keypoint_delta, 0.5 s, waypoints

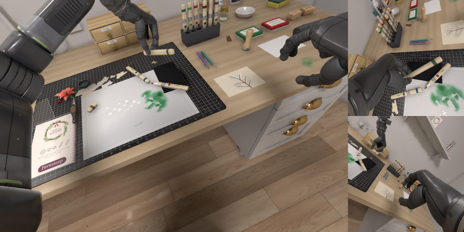R 203 214 260, -4 83 56, -30 -54 78, 37, tips 15 21 124, 24 72 126, 6 73 125, -10 40 66, -21 38 60. L -117 282 508, 2 97 -26, -60 -20 -77, 7, tips 15 -33 125, 25 -54 126, 6 -56 125, -10 -43 56, -22 -42 51. Camera 388, -11 79 61, 99 14 0

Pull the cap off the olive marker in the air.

R406476570505482535490480514t500500500i500500500m500500500r500500501l501500500 L516491483563463443540471435t504480494i497511496m500507497r500501500l500500500
